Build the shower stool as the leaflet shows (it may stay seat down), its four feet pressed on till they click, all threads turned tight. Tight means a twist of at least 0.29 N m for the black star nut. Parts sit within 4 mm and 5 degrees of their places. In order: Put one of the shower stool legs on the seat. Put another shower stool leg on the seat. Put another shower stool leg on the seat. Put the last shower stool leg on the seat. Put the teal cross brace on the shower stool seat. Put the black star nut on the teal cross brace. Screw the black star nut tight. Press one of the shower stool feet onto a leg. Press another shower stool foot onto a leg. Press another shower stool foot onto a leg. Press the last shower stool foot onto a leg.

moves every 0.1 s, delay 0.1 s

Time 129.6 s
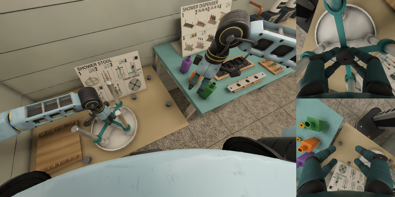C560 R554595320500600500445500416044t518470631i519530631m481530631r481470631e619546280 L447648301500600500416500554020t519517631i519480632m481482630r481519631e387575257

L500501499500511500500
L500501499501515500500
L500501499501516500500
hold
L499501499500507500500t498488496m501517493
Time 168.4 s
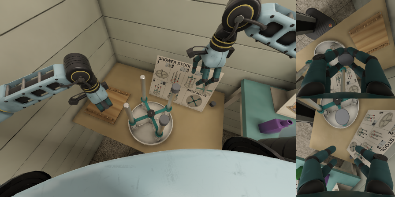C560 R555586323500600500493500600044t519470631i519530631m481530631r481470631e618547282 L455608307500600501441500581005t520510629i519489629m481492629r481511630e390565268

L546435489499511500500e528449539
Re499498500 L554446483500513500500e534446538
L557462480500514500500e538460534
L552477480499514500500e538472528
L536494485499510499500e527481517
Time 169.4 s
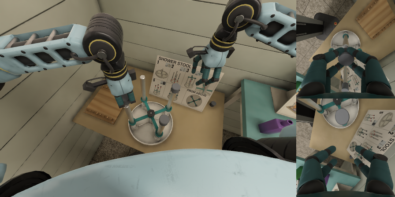C560 R555586323500600500493500600044t519470631i519530631m481530631r481470631e618546282 L482589299500600500462500593005t520510629i519489629m481492629r481511630e408544285

hold
L499501499
L497506498500500499500
L495512496
L495516496499500499500
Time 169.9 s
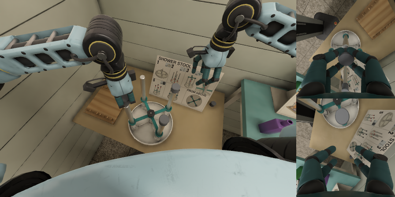C560 R555586323500600500493500600044t519470631i519530631m481530631r481470631e618546281 L481591298501600500462501593004t520510629i519489629m481492629r481511630e406545285

L497515496499500499500
L498513498
L499512499
L499513499
L499514499
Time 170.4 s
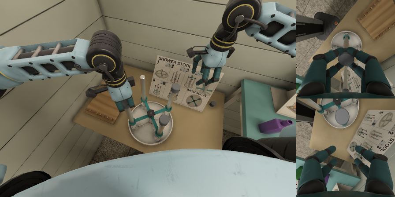C560 R555586323500600500493500600044t519470631i519530631m481530631r481470631e618546282 L481597298501600499462502593004t520510629i519490629m481492629r481511630e405548284

L499513499
L500512499
L500510499
L500510499
L500511499i500526485
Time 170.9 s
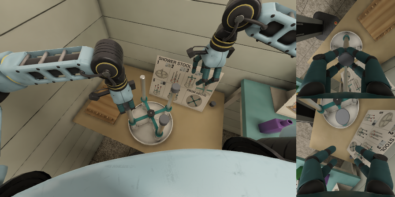C560 R555586323500600500493500600044t519470631i519530631m481530631r481470631e618546282 L481601298501600499462502593003t520510628i519490629m481493629r481511630e405550285

L500509499
L500507500
L500504500
L500501500
L500499499
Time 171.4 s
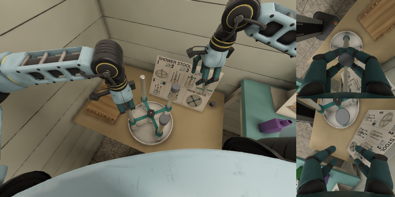C560 R555586323500600500493500600044t519470631i519530631m481530631r481470631e618546282 L481601298501600499462502593003t520509628i519490629m481493629r481511630e405550285

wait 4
Lt498487494i500524487m500523486r500474486
Lt498491496i500518491m500517490r500480490
Lt498489496i500520490m500519490r500478489
Lt498490496i500518491m500518491r500479490
Lt498488494i500522488m500521488r500476487
R500500499500502500500 Lt499490495i500518491m500517490r500480490
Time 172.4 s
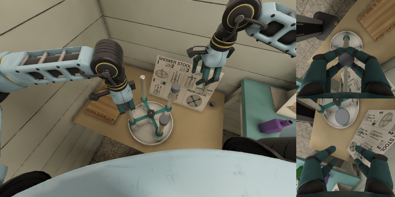C560 R555586323500600500493500600044t519470631i519530631m481530631r481470631e618546282 L481601298501600499462502593004t521510629i519489629m481493629r481511630e405550284

R503501499500508500500t500506499i500492499m500492499r500508499 Lt499497498i500506497m500506497r500493497
R506502499499517500500t500502500i500498500m500498500r500502500 Lt500501500i500499500m500499500r500501500
R511503499498530501500t500508499i500489498m500489498r500511498 Lt499503500i500497500m500497500r500503500
R515504500498542502500t500499501i500502501m500502501r500498501 Lt499505500i500495500m500495500r500505500
R518505501498551502500 L500499499t499519501i500482501m500479500r500517500
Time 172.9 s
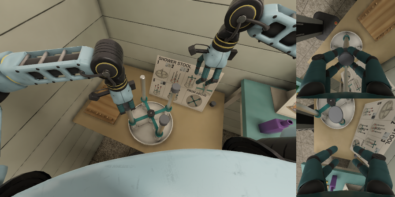C560 R558587323498600498525502597032t519476631i519523630m481523630r481477630e619547279 L481601298501600499462502593010t521513629i519487629m481490630r481514630e405550284

R520506501498556503500i500505501m500505501 L500499499t499522501i500478501m500475500r500521500
R522507503499558503500t500498500 Lt498517501i500481501m500478500
R523507505499558503500r500499500 L499497499t498504501i500494501m500492501r500506501
R524508508500558503500 L499489499t499498501i500501501m500500501r500499501
R524509511500558503500 L496478499m500503501
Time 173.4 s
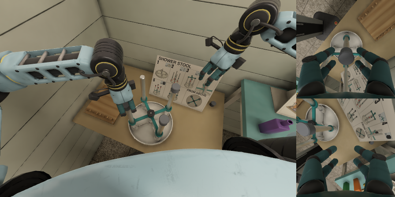C560 R568591325492600500590507544040t519472631i519528631m481528631r481472631e624549270 L481599298501600499462502593047t519532631i519468631m481467631r481532631e405549284

R525510514501558503500 L483470501
R527511515502558502500 L466470503501501499500
R530515515503558502500 L446486507m500501500
R534521513503558502500 L433507509
R541531511503557502500 L429527510500499501500
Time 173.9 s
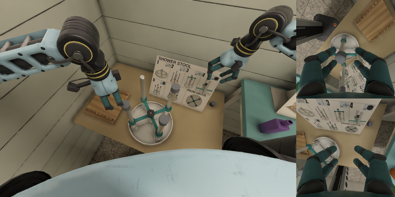C560 R580597332492599510590511458040t519472631i519528631m481528631r481472631e626550263 L465591300503600500463501593044t519530631i519470631m481470631r481530631e393548274

R548540508504556501500 L431540509500498502500
R554549503504551500500 L434546505500499503500
R556553500504545500500 L437548499
R555557497504538499500 L443544494
R553559496504534499500 L451537491
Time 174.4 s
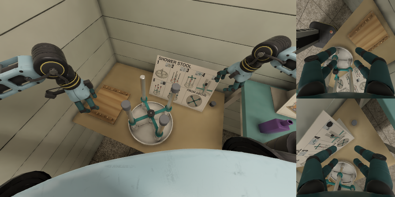C560 R604618335501599517537516408040t519472631i519528631m481528631r481472631e628550254 L437610303501600499462501592044t519530631i519470631m481470631r481530631e379555252

R548563497503530498500 L462528492
R543566500503525498500 L474519494
R531570506502516499500 L486511496
R520573510502508499500
R510569511501503499500e489518541
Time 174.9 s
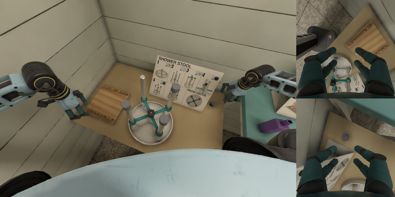C560 R621648337507598518504518402040t519472631i519528631m481528631r481472631e626554261 L426618301501600500462501592044t519530631i519470631m481470631r481530631e376556243

R505561510 L499500499
R504545509
R502534505
R500520503
hold
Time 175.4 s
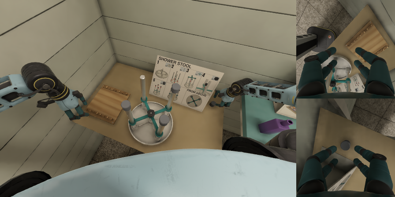C560 R623668340508598518504518402040t519472631i519528631m481528631r481472631e621561274 L426618300500600500462500592044t519530631i519470631m481470631r481530631e376556242

hold
R500499499
hold
R500501499
R500511502
R501521504
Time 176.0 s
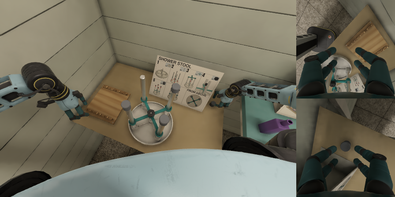C560 R623670340509598519504519402040t519472631i519528631m481528631r481472631e621562275 L426618301500600500462500592044t519530631i519470631m481470631r481530631e376556243

R501529505
R501531506
R502529505
R502524504
R501515502
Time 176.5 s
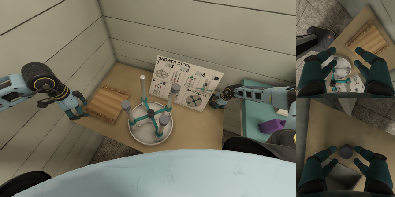C560 R624683343508598519504518402040t519472631i519528631m481528631r481472631e614571282 L426618300500600500462500592044t519530631i519470631m481470631r481530631e376556242

hold
R500501500
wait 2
Rt500505500i500495500m500495500r500505500
hold
Rt500505500i500495500m500495500r500505500
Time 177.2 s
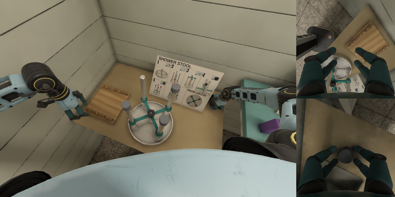C560 R624685343509598519504519402036t519474631i519526631m481526631r481474631e613572283 L426618300500600500462500592044t519530631i519470631m481470631r481530631e376556243

Rt500505500i500495500m500495500r500505500
Rt500505500i500495500m500495500r500505500
Rt500506500i500495500m500495500r500505500
Rt500506500i500495500m500495500r500505500
Rt500506500i500495500m500495500r500505500
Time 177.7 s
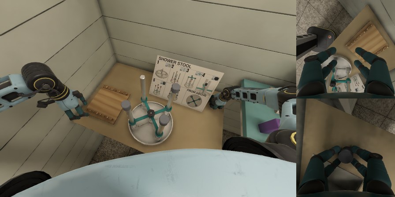C560 R624685343509598519504519402021t519482631i519519631m481519631r481481631e613572283 L426618300500600500462500592044t519530631i519470631m481470631r481530631e376556243

Rt500501500i500495500m500499500r500505500
Ri500495500m500501500r500505500
Ri500500499r500503500
Rt500511496i500488495m500486495r500511495
Rt500519492i500476488m500473488r500522488
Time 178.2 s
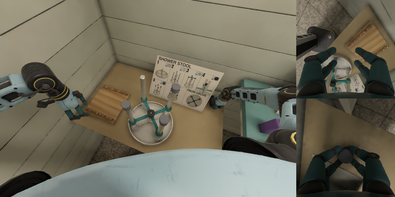C560 R624684343509598519504519402016t519484631i519516631m481519631r481486632e613572283 L426618300500600500462500592044t519530631i519470631m481470631r481530631e376556243

Rt500523488i500468481m500466481r500530481
R500497498t500518490i500471483m500471483r500529483
R499485496m500473484
R497471494
R496452490t498515492r500527484
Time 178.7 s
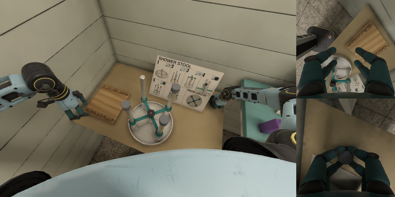C560 R624682343509598519504519402003t520492628i519512629m481511629r481489629e615569281 L426618300500600500462501592044t519530631i519470631m481470631r481530631e376556242

R494438487
R493428485
R491424485
R486423488499498501500
R478425493498497501500
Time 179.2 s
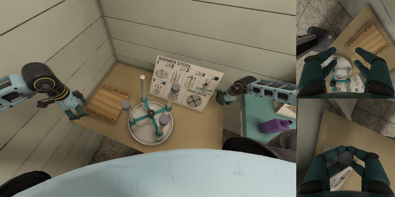C560 R621654338509598520504519402002t520492628i519511629m481511629r481489629e626555263 L426618301500600500462501592044t519530631i519470631m481470631r481530631e376556243

R465432501497495501500
R453439508496493501500
R443446513495491502500
R437451514495489502500
R434455511495486502500
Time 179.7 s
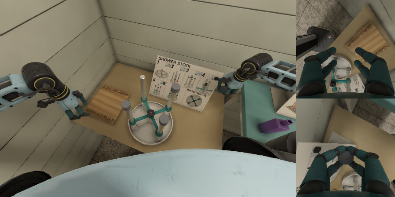C560 R603626340506598516513515402002t520493628i519511629m481511629r481489629e626552263 L426618301500600500462501592044t519530631i519470631m481470631r481530631e376556243

R431458508496484501500e488495536
R429460504496482501500e485492538 Le500497502
R428461502497481501500
R427463500497480501500
R427464498497480501500
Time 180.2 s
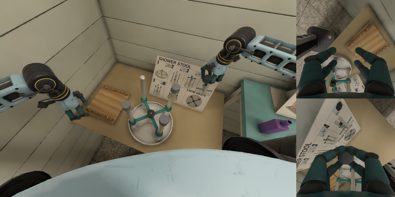C560 R573609343501599512537511408002t520493628i519511629m481510629r481489629e620550279 L426618301500600500462500592044t519530631i519470631m481470631r481530631e377555243

R426466496497480500500
R425468494497480500500e463485544
R425470493497481500500
R424473492496483500500
R424476490496485500500
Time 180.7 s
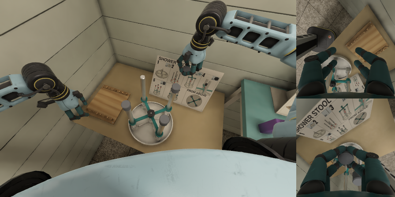C560 R540594341500600508563506422001t520493628i519511629m481510629r481489629e603544298 L426618300500600500462500592044t519530631i519470631m481470631r481530631e377555243

R423479488496486500500
R423482486497488500500
R425486485497490500500
R433490485497492500500
R444496487498494500500e448494511
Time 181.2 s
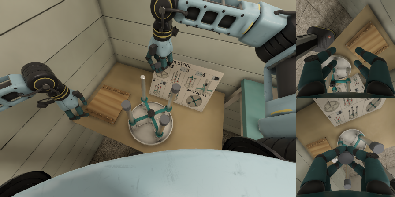C560 R507586336500600502576501435001t520493628i519511629m481510629r481489629e577539311 L426618300500600500462500592044t519530631i519470631m481470631r481530631e377555242

R464504491e466498506
R482511495500498501500e483502503
R496511498
hold
hold
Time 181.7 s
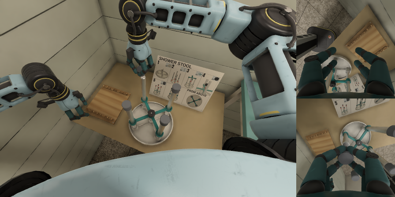C560 R495589333501600500579499439001t521493628i519511629m481510629r481489629e568539312 L427618300500600500462500592044t519530631i519470631m481470631r481530631e377555243

hold
hold
hold
hold
R503500500
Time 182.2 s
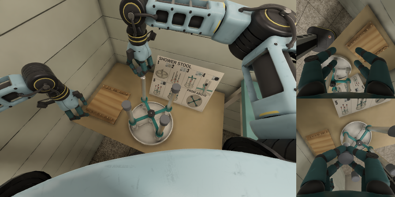C560 R495589333500600500579500439001t521493628i519510629m481510629r481489629e568539312 L426618300501600500462501592044t519530631i519470631m481470631r481530631e377555242

hold
hold
R502499499
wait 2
R503506501500500501500
R505512503500500502500
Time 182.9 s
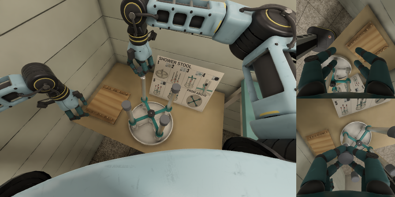C560 R495589334500600500579500439001t521494628i519510629m481510629r481489629e569540312 L426618300501600500462500592044t519530631i519470631m481470631r481530631e377555242

R506516503500500503500
R505515502
R504513501
R502512499
R501513499
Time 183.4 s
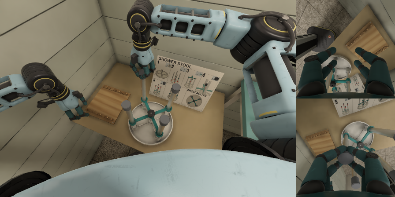C560 R496596335497600500579502439000t521495627i519510629m481510629r481489629e571543312 L426618300501600500462500592044t519530631i519470631m481470631r481530631e377555242

R501513499
R501513499
R501512499
R501511499
R501510499
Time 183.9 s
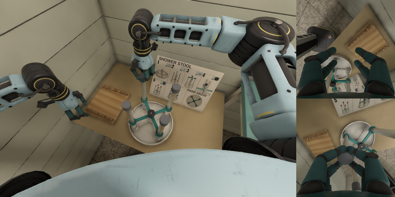C560 R496601335497600500579502439000t521495627i519510629m481510629r481489629e571545313 L426618300501600500462500592044t519530631i519470631m481470631r481530631e377555243

hold
hold
R501506500
R501503500
R501501500
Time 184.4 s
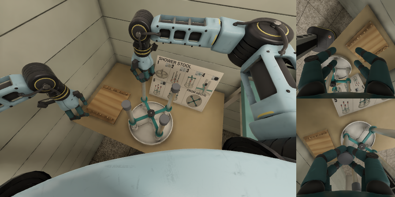C560 R496601335497600500579502439000t521495627i519510629m481510629r481489629e571546313 L426618301501600500462500592044t519530631i519470631m481470631r481530631e377555243

R501499500
hold
R501499499
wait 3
Rt499508496i500479488m500479488r500524487
Rt499493502i500497498m500497498r500505497
Rt499475504i500520502m500519502r500482501
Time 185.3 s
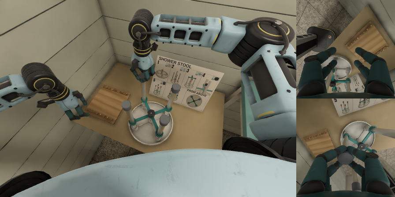C560 R496601335497600500579502439000t521495627i519510629m481510629r481489629e571545312 L426618300501600500462500592044t519530631i519470631m481470631r481530631e377555242

R501499500t499471504i500528502m500528502r500474501
Rt497471501i500531501m500530501r500471501
Rt498486500i500518500m500518500r500483500
Rt499495500i500506500m500506500r500494500
hold
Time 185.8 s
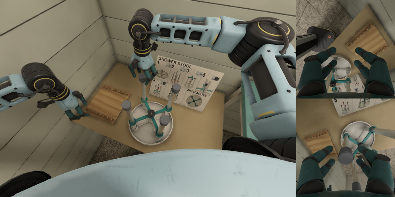C560 R496601335497600500579502439062t519461631i519539630m481539631r481461631e571545312 L426618300501600500462501592044t519530631i519470631m481470631r481530631e377555242

Rt500501500
Rm500499500
hold
R501499499
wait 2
R502493498
R502484498
R507471502
R518460507
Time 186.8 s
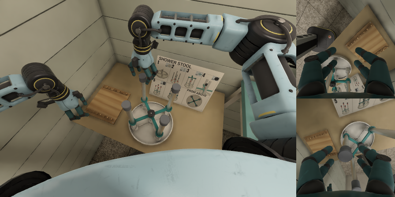C560 R497596335497600500579502439060t519462631i519539631m481538631r481461631e572543312 L426618300501600500462501592044t519530631i519470631m481470631r481530631e377555242

R535459515500499500500
R552468522
R565481528
R571494531
R573503531
